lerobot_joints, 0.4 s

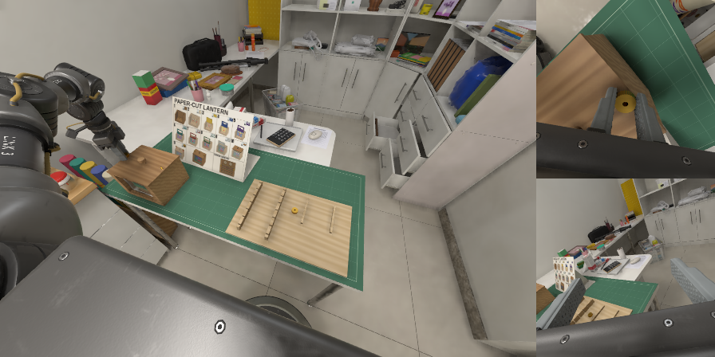R joints -39 57 65 132 -38 16 -88, 413 -438 383, 83 56 -7, 54 -83 -15, 110. L joints 107 59 -140 39 -73 32 17, 458 745 159, 0 1 -100, 81 59 0, 24. Torso joints 705. Base. Head 18 49. Camera 123 24 643, 62 20 -76, 31 -95 0
{"right_j1.pos": -38.8, "right_j2.pos": 57.2, "right_j3.pos": 64.9, "right_j4.pos": 132.1, "right_j5.pos": -37.6, "right_j6.pos": 16.4, "right_j7.pos": -88.4, "right_grip.pos": 100, "left_j1.pos": 106.5, "left_j2.pos": 59.0, "left_j3.pos": -139.7, "left_j4.pos": 39.2, "left_j5.pos": -72.6, "left_j6.pos": 32.2, "left_j7.pos": 17.5, "left_grip.pos": 22, "t1.pos": 704.9, "forward.pos": 0.0, "left.pos": 0.0, "turn_left.pos": 0.0, "pan.pos": 18.2, "tilt.pos": 49.3}

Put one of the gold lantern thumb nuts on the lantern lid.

{"right_j1.pos": -38.8, "right_j2.pos": 57.4, "right_j3.pos": 65.1, "right_j4.pos": 132.1, "right_j5.pos": -37.7, "right_j6.pos": 16.4, "right_j7.pos": -88.0, "right_grip.pos": 100, "left_j1.pos": 107.0, "left_j2.pos": 58.6, "left_j3.pos": -142.2, "left_j4.pos": 40.0, "left_j5.pos": -71.1, "left_j6.pos": 33.8, "left_j7.pos": -34.9, "left_grip.pos": 0, "t1.pos": 703.3, "forward.pos": 0.0, "left.pos": 0.0, "turn_left.pos": 0.0, "pan.pos": 18.1, "tilt.pos": 49.3}
